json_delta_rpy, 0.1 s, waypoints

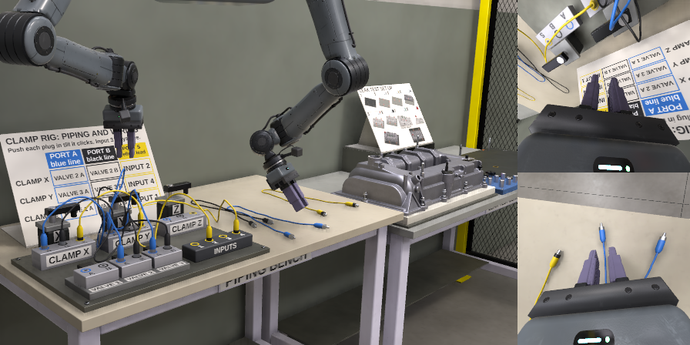R 108 -303 60, -45 -40 -80, -67 74 0, 20. L 184 174 225, 21 -7 -97, 31 95 0, 20. Base. Camera -1388 456 537, 90 -38 -22, -38 -92 2

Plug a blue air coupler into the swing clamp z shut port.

{"right": {"position": {"x": -22.6, "y": -21.2, "z": -14.5}}, "left": {"position": {"x": 0.7, "y": -0.3, "z": 0.1}}, "base": {"forward": -0.3, "left": 0.1, "turn_left": 0.0}}
